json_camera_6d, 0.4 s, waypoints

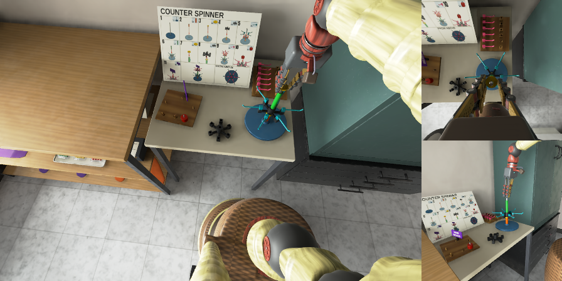R 242 -182 616, 2 23 97, 100 8 -4, 28. Base. Camera 731, 0 -42 -91
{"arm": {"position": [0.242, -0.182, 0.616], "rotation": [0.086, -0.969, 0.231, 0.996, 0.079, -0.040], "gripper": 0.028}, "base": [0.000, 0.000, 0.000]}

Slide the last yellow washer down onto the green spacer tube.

{"arm": {"position": [0.242, -0.172, 0.637], "rotation": [0.086, -0.969, 0.231, 0.996, 0.079, -0.040], "gripper": 0.000}, "base": [0.000, 0.000, 0.000]}
